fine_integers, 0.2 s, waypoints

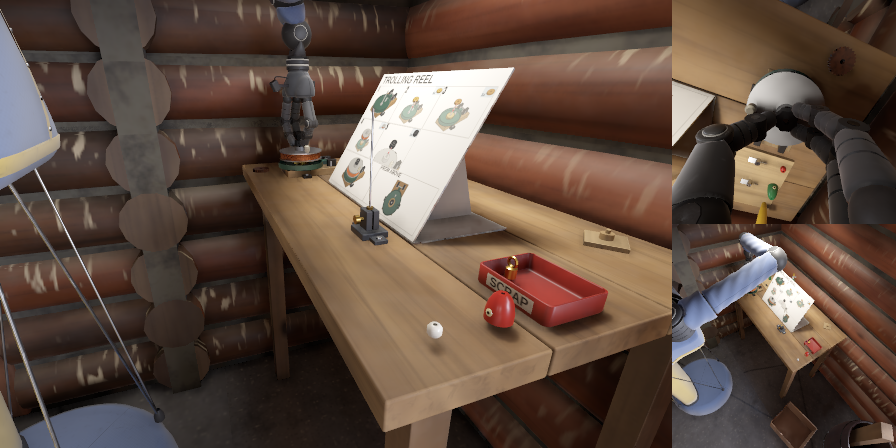R 713 208 938, 0 0 -100, -25 97 0, 17, tips 0 -20 176, 15 19 177, -15 19 177. Base. Camera 404 -792 1083, 36 86 -36, 92 -38 0
71257,20829,93817,-4005,31134,0,1695,0,-2029,17571,1517,1916,17714,-1517,1916,17700,0,0,0

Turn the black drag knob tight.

71029,20949,93907,8375,30290,11,259,0,574,16258,1517,52,17003,-1517,-38,16893,2,31,-3
